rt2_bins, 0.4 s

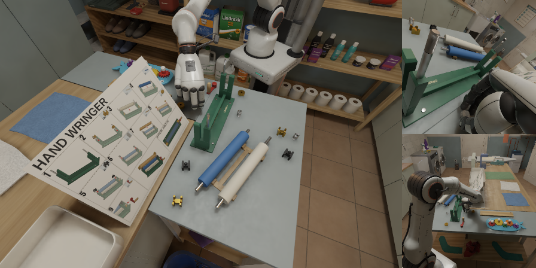R 606 74 36, 0 0 -100, 60 80 0, 12, tips 21 48 177, 34 81 179, 8 82 178, -14 57 87, -30 57 78. Base. Camera 984 503 593, -40 -43 -81, -73 68 0

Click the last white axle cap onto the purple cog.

0 129 89 174 128 127 118 254 129 131 127 127 126 127 128 127 127 127 129 124 128 129 125 128 128 128
